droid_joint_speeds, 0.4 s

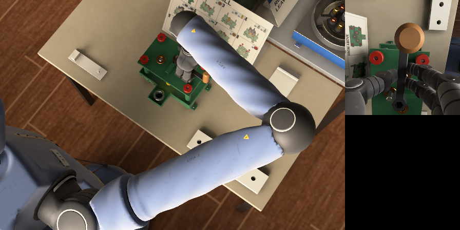R joints 115 35 -118 118 -69 12 -10, 669 -150 1028, -1 1 -100, -100 0 1, 10, tips 0 -18 176, 15 15 177, -15 14 178. Torso joints 738. Base. Camera 196 -504 2509, 19 20 -96, 59 -81 -5

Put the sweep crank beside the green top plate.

[-0.04, -0.14, 0.01, -0.16, -0.02, 0.05, -0.04, 1.00, 0.000, 0.000, 0.000, 0.000, 0.000, 0.000, 0.000, 0.000, 0.000, 0.000, 0.000, 0.000, 0.000]
